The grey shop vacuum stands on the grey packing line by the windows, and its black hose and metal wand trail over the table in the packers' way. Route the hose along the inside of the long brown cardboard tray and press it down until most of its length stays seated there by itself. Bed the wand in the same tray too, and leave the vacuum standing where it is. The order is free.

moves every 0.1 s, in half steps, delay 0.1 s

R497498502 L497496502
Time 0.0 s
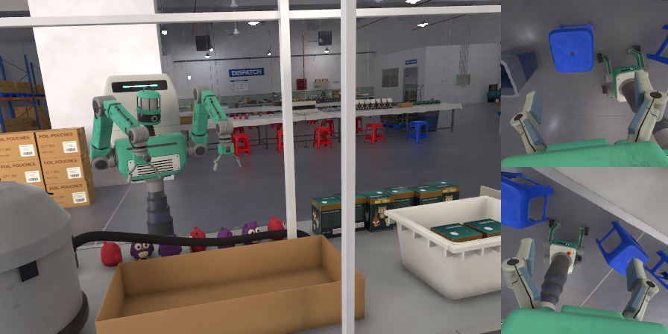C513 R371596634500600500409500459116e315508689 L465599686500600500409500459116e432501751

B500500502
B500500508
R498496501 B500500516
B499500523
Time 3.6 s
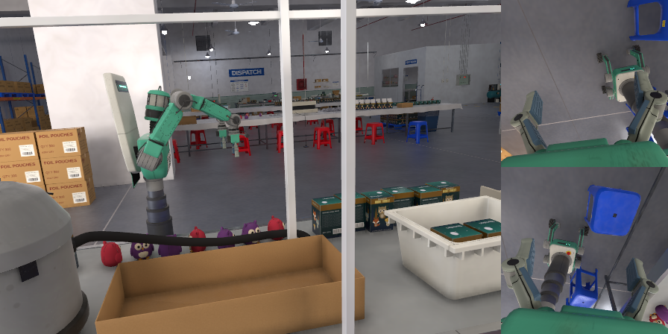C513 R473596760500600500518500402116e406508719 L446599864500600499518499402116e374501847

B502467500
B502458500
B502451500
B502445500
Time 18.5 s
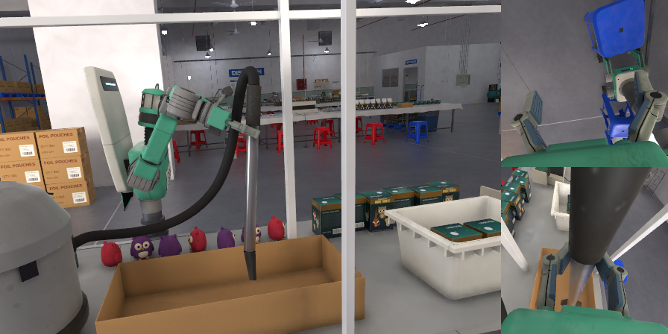C513 R503532486589546498502492400030e430508571 L469599763500600500518500402116e397501748

R481570448496512516500
R479578461498510520500
R481582467496508521500
R482584469496508521500
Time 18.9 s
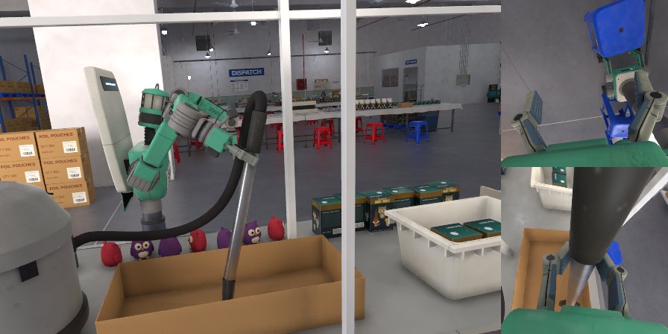C513 R501550475581557489494489401030e435514564 L469599764500600500518500402116e397501748

R488582475496508521500
R496578481496506521500e540544486
R507572489497504518500e543548491
R516570495497504518500
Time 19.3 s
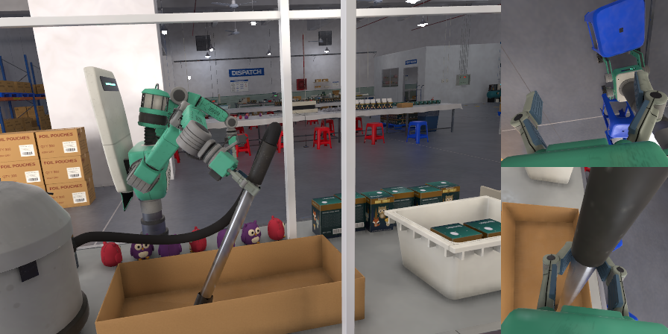C513 R501568469571568482490485402028e441521561 L469599764500600500518500402116e397501748

R522566498497504518500
R523566500497504518500
R524568502496504516500
R522568501497502515500e538558494
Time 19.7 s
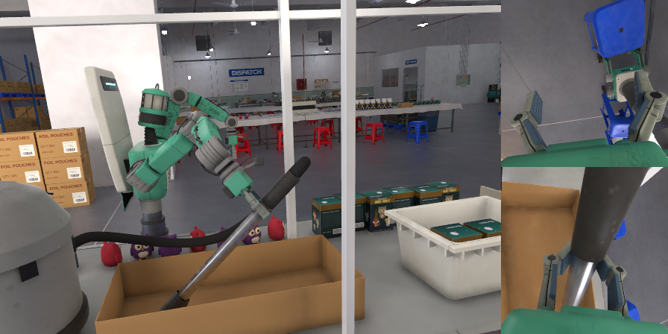C513 R508584467561576477488481403027e450531561 L469599764500600500518500402116e397501748

R519564501499502514500
R514562501498502513500
R511562503497502511500
R509562504497500511500
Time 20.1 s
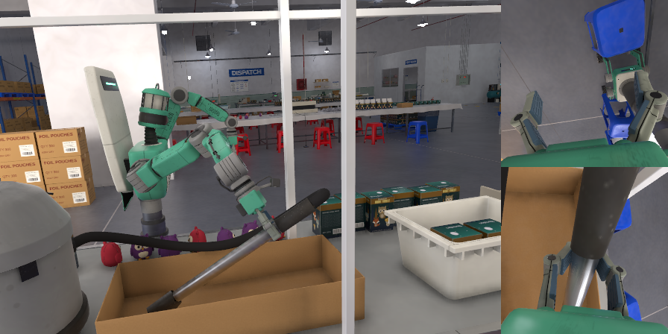C513 R514600467552582475487478403027e457542561 L469599763500600500518500402116e397501748

R508564502497500511500e521556488
R505564501499500510500e519560489
R506562503499498510500
R505560504499498510500
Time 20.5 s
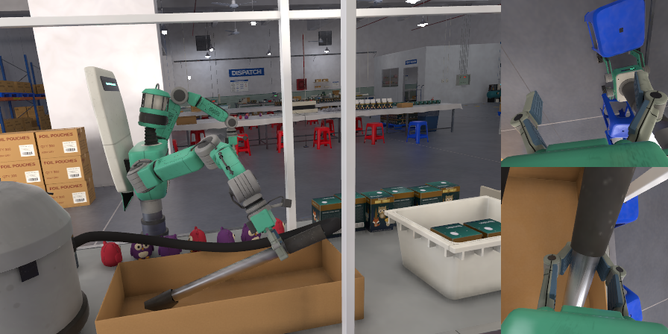C513 R518615467544586473488476404027e461553560 L469599763500600500518500402116e397501748

R500554504498500508500
R498548504497500506500
R496540505496498505500
R493532504498498504500
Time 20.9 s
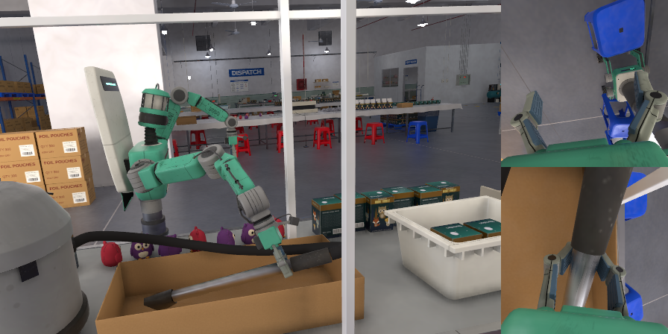C513 R520628467539588472489474404026e463562558 L469599763500600500518500402116e396501748

R493516504
hold
hold
hold
R492510502498500501500e504526495
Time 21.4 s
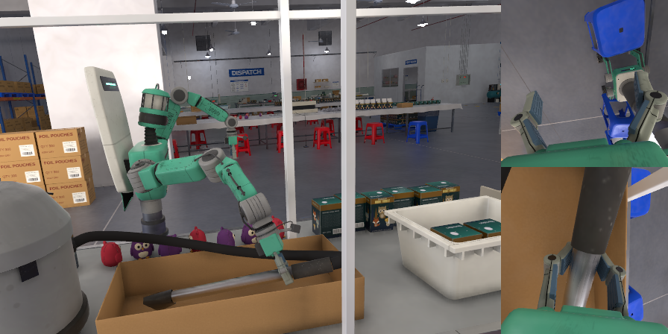C513 R521632467538588472490474404026e464565558 L469599763500600500518500402116e396501749

R493532500497500502500
R494548497
R491550496496498500500
R492546498
